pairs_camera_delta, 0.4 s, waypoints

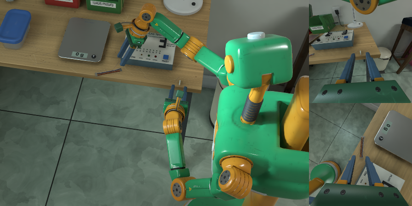R -121 -164 1788, -43 62 66, -27 -78 56, 31. L 89 -50 1754, 13 -56 82, 99 15 -5, 33. Camera 1434, 4 -58 -81

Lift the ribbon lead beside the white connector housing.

R: position x=-10 y=+8 z=+12 grip=-4 | L: position x=+5 y=-9 z=+13 grip=-4
